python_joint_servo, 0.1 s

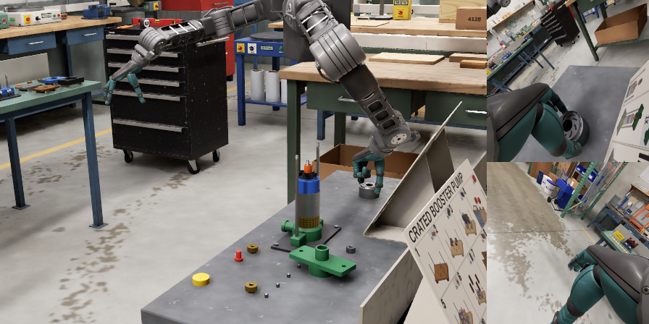R joints 67 44 -79 99 -139 67 -119, 612 -174 207, 0 0 -100, 100 0 0, 96, tips 15 -12 123, 21 106 124, 4 106 125, -13 107 122. L joints -3 83 -123 122 -96 -47 98, -131 274 30, 0 1 -100, -46 89 0, 34, tips 15 -12 125, 15 -80 125, 6 -44 68, -10 -40 61. Torso joints 388. Base. Camera 277 2028 663, -3 -95 -30, -100 4 -2
right.servo_j([1.173, 0.774, -1.384, 1.728, -2.418, 1.162, -2.076])
right.gripper.move(0.096)
right.move_thumb(0.015, -0.012, 0.123)
right.move_index(0.021, 0.106, 0.124)
right.move_middle(0.004, 0.106, 0.125)
right.move_ring(-0.013, 0.107, 0.122)
left.servo_j([-0.060, 1.440, -2.145, 2.130, -1.675, -0.828, 1.712])
left.gripper.move(0.034)
left.move_thumb(0.015, -0.012, 0.125)
left.move_index(0.015, -0.080, 0.125)
left.move_middle(0.006, -0.044, 0.068)
left.move_ring(-0.010, -0.040, 0.061)
torso.move(0.388)
base.move(0.000, 0.000, 0.000)

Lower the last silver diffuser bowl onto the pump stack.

left.servo_j([-0.079, 1.539, -2.162, 2.211, -1.742, -0.825, 1.714])
left.gripper.move(0.019)
left.move_thumb(0.016, -0.029, 0.123)
left.move_index(0.016, -0.063, 0.123)
left.move_middle(0.006, -0.044, 0.066)
left.move_ring(-0.010, -0.041, 0.059)
